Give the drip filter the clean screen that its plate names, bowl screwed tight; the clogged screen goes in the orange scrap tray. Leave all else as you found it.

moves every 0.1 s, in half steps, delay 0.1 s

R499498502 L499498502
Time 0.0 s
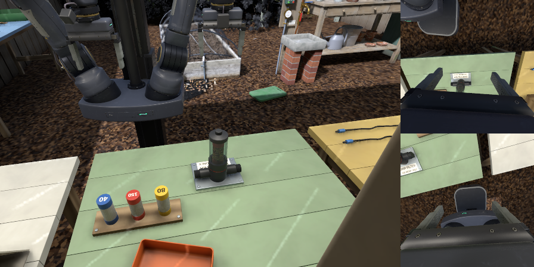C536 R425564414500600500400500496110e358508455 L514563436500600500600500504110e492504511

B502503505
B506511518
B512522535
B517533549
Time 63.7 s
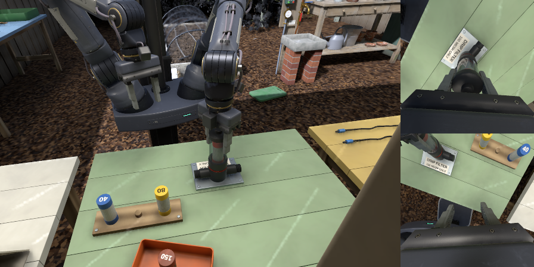C536 R459586398509599488420500440060e389505443 L510609376500600500554500416052e526523449

L503498506500608500500
L503498506500608500500
L503498506500606500500
L503498506500608500500
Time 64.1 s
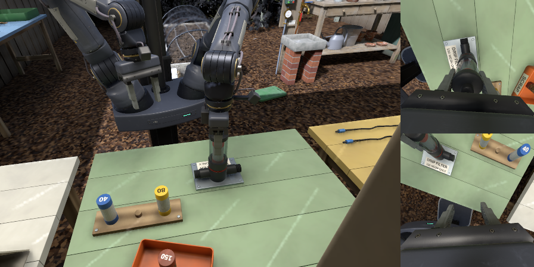C536 R459586398509599488420500440060e389505442 L510609376500600500476500403052e531526448

L503500503500610500500
L503500503500610500500
L503500503500608500500
L503498503501600499500
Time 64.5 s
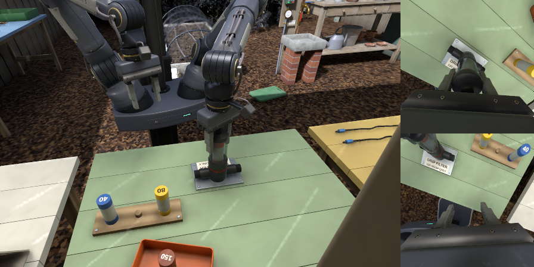C536 R459586398509599488420500440060e389505442 L510609377500600500412500452052e536529448

L501498501501582499500
L501498501501554499500
L501498501501526499500
hold
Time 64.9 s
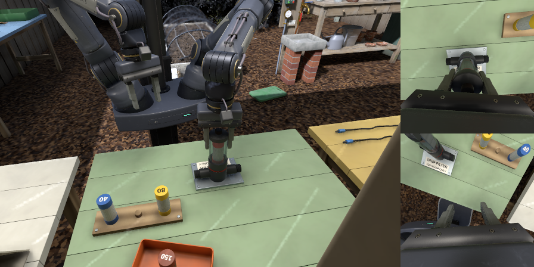C536 R459586398509599488420500440060e389505442 L510609377500600500400500500052e539531447

hold
L500498503500498500511
hold
hold
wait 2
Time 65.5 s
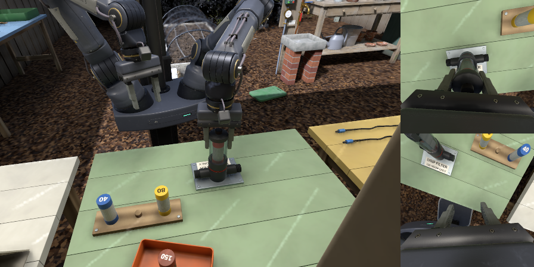C536 R459586398509599488420500440060e389505442 L511609377500600500400500503062e539531447

hold
L499500501500492500500
L499500501500456500500
L500498503500416500500
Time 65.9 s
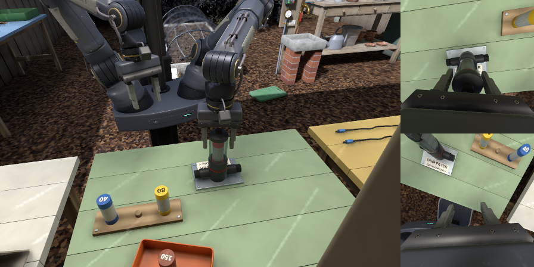C536 R459586398509599488420500440060e389505442 L510609377500600500400500496063e538530447

L500498503500398500500
L500498503500394500500
L499498501500394500500
L500498500500396500500
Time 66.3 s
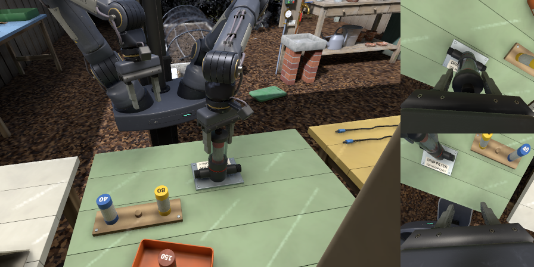C536 R459586398509599488420500440060e389505442 L510609377500600500431500428063e533527448

L501498501500396500500
L500498503500394500500
L499498501500392500500
L500500503500392500500
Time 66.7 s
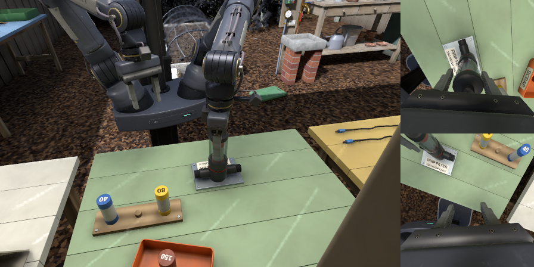C536 R459586398509599488420500440060e389505442 L511609377500600500504500400063e528524449

L500500503500396500500
L500498503500398500500
L500498500500394500500
L501498501500392500500
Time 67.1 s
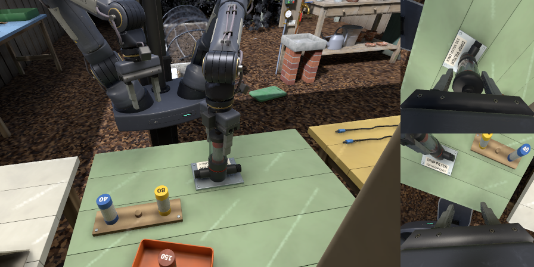C536 R459586398509599488420500440060e389505442 L511609377500600500574500433063e522522449

L500498503500394500500
L500498503500394500500
L499498501500396500500
L499498501500396500500
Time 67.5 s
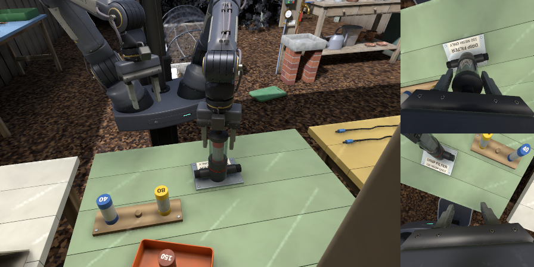C536 R459586398509599488420500440060e389505442 L511609377500600500600500506063e516520449

L500500503500394500500
L501500501500396500500
L501498501500394500500
L500498503500392500500
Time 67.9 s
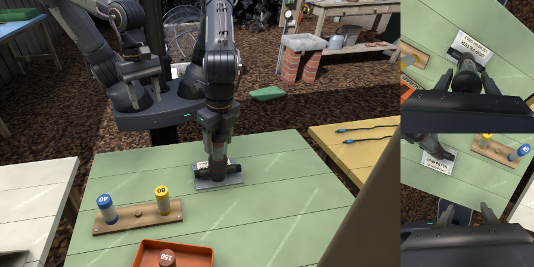C536 R459586398509599488420500440060e389505442 L511609377500600500572500569063e511519449

L500498503500394500500
L500498503500396500500
L500498503500396500500
L500500503500396500500
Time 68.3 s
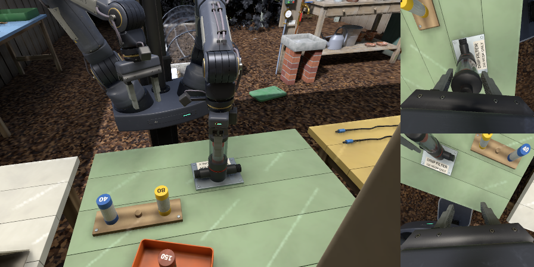C536 R459586398509599488420500440060e389505442 L510609377500600500490500599063e502519448

L499500501500396500500
L499498501499396499500e459508495
L501498501499396499500
L500498503500396500500
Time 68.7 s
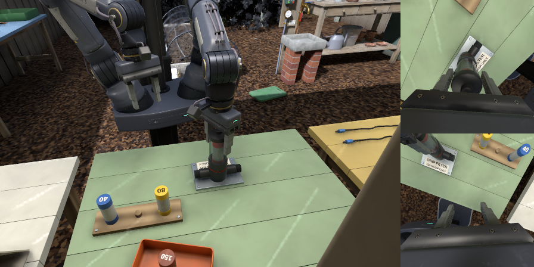C536 R459586398509599488420500440060e389505442 L510609377500600500421500561063e494521447

L501498501500396500500
L500500503500402500500
L500500503500438500500
L500498503500478500500
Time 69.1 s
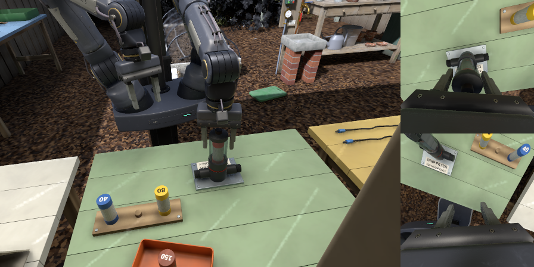C536 R459586398509599488420500440060e389505442 L510609377500600500400500493063e488523446

hold
hold
L501500501499500499460
L501500501499500499460
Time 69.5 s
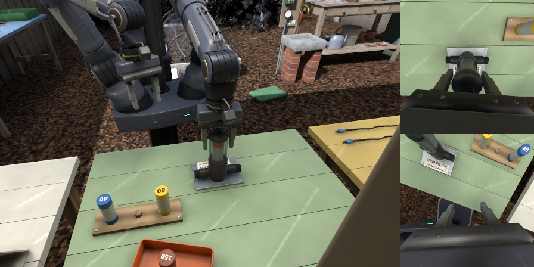C536 R459586398509599488420500440060e389505442 L510609377500600500401500489063e488523447

L500498503500502500460
L500498503500502500460
L500498503500508500490
L500498503500542500490
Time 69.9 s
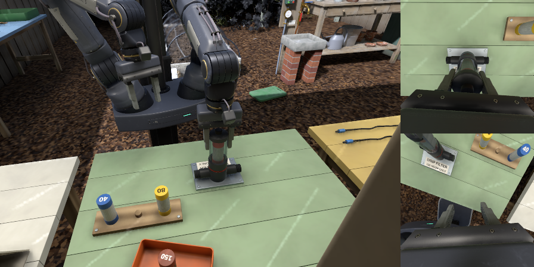C536 R459586398509599488420500440060e389505442 L510609377500600500400500490052e488523447

L500498503500580500490
L500498503500600500500
L500498503500602500500
L500498503501602501500
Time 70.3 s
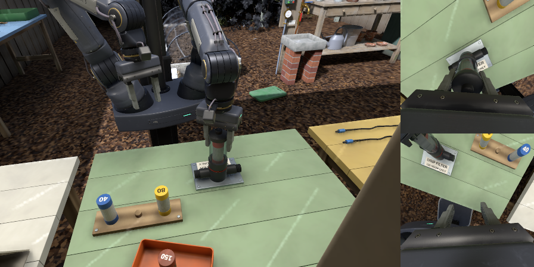C536 R459586398509599488420500440060e389505442 L511609377501600500417500556052e495520448

L500498503501602501500
L497498503501602501500
L497498503501602501500
L498498504501600501500
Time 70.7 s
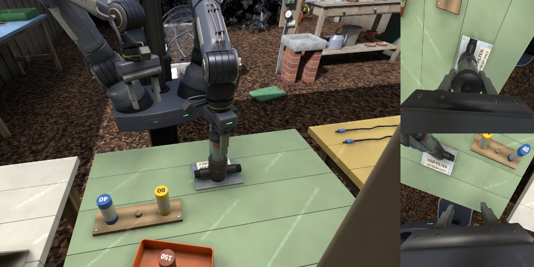C536 R459586398509599488420500440060e389505442 L511610376501600500481500598052e502519448

L498498504501600501500
L497498506501602501500
L497498506501604501500
L497498506503600500500
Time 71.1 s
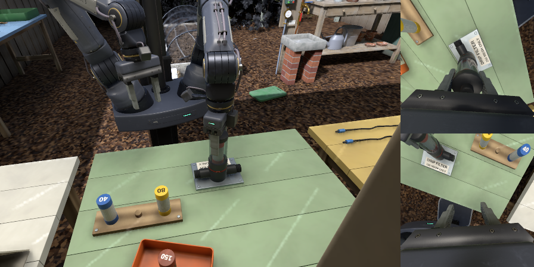C536 R459586398509599488420500440060e389505442 L511610376500600499554500584052e509519449

L498498507501602499500
L498498507501600499500
L498498507501602499500
L498498507501602499500
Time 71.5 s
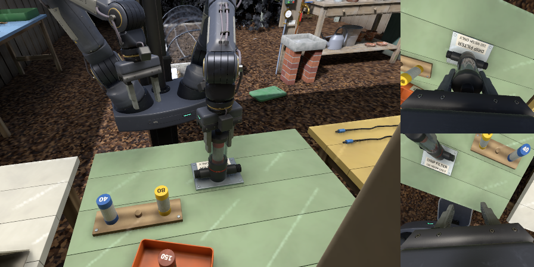C536 R459586398509599488420500440060e389505443 L510610376500600499598500522052e516520449

L500498506501602499500
L501498507501600499500
L501498507501600499500
L501498507501600499500
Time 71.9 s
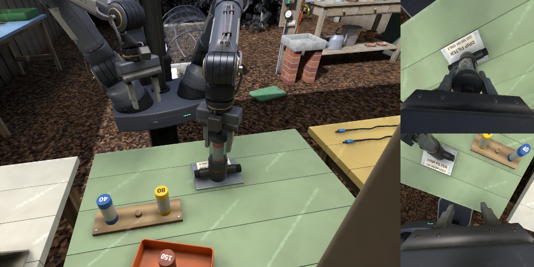C536 R459586398509599488420500440060e389505443 L510610376499600500585500448052e522522449

L501498507500602500500
L503498506500604500500
L503498506500602500500
L503498506500602500500
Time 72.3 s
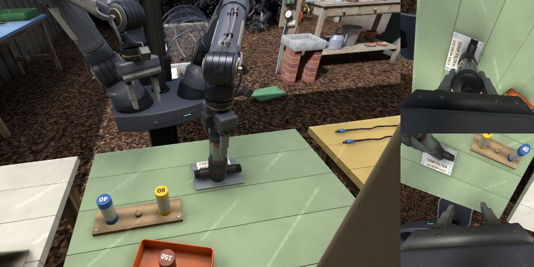C536 R459586398509599488420500440060e389505443 L510610376500600500524500403052e528524448

L501498504500602500500
L501498504500600500500
L501498504500600500500
L501498504500590500500
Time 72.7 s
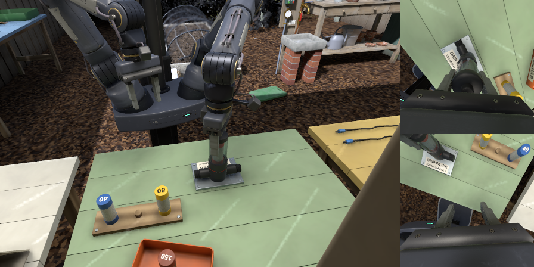C536 R459586398509599488420500440060e389505443 L510610377500600500450500414052e532527448

L503498503500580500500
L503498503500566500500
L501498504500552500500
L500498503500538500500
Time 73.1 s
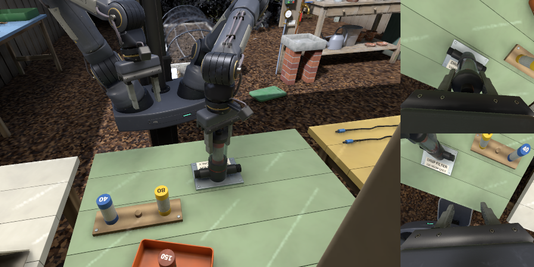C536 R459586398509599488420500440060e389505442 L510610377500600500414500449052e536529448

L500498503500526500500
L500498503500514500500
hold
hold
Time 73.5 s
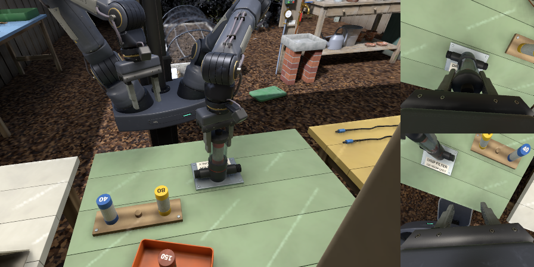C536 R459586398509599488420500440060e389505442 L510610377500600500409500459052e536529447

L500498503500506500500
L500498503500510500500
L500498503500512500500
L500498503500510500500
hold
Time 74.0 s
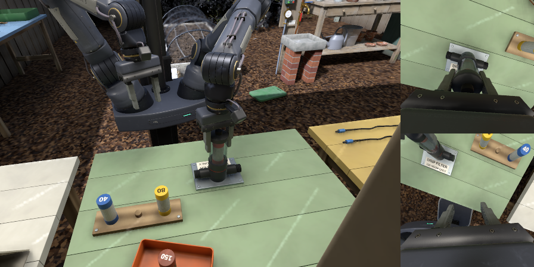C536 R459586398509599488420500440060e389505442 L510610377500600500407500463052e537530447

hold
L500498503500506500500
hold
L500498503500508500500
L500498503500510500500
hold
hold
L500498503500510500524
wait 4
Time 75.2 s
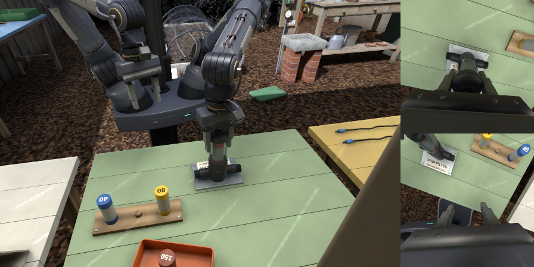C536 R459586398509599488420500440060e389505442 L510610377500600500406500465052e537530447

hold
hold
hold
L501496501
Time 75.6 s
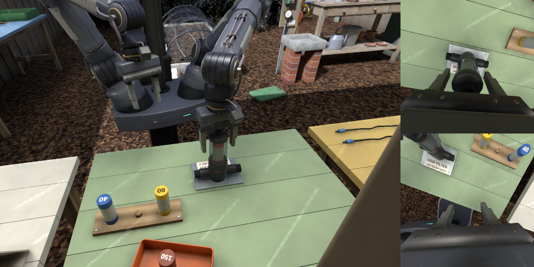C536 R459586398509599488420500440060e389505442 L510610377500600500405500469076e537530447

L501478501
L499458501
L499434501
L500418506
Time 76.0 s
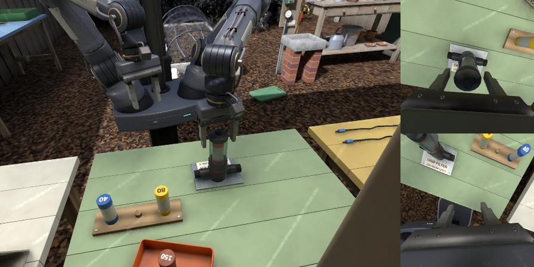C536 R459586398509599488420500440060e389505442 L510601377500600500405500469076e536527449

L499416520
L497424538
L495452562
L495480585
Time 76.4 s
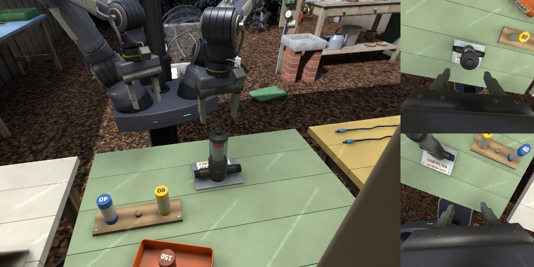C536 R459586398509599488420500440060e389505442 L510586385500600500405500469076e536520458

L495492590
L495494582
L495496562501500501500
L497498544
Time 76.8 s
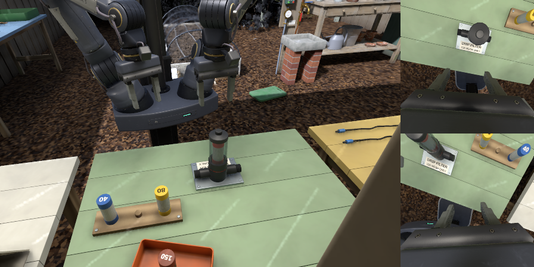C536 R459586398509599488420500440060e389505442 L509585402500600500405500469076e538513473

L498498521
hold
hold
hold
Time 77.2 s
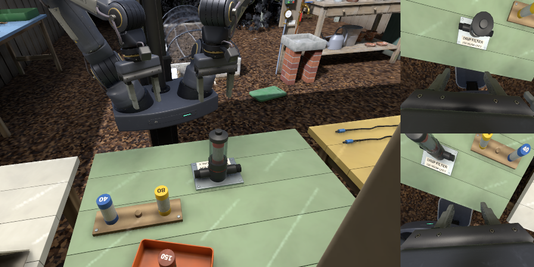C536 R459586398509599488420500440060e389505442 L509585404500600500405500469076e538512475

L500500503
hold
hold
hold
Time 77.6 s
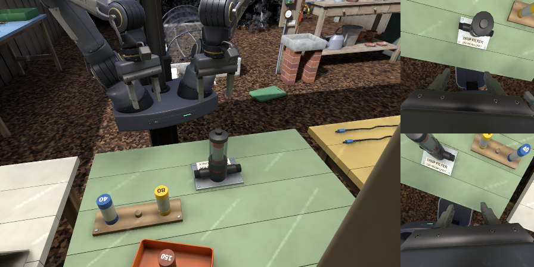C536 R459586398509599488420500440060e389505442 L509585404500600500405500469076e538512475

hold
hold
hold
hold
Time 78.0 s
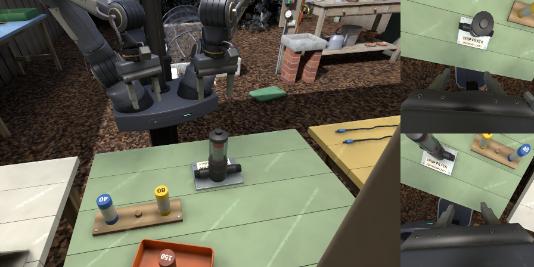C536 R459586398509599488420500440060e389505442 L509585404500600500405500469076e538512475

done
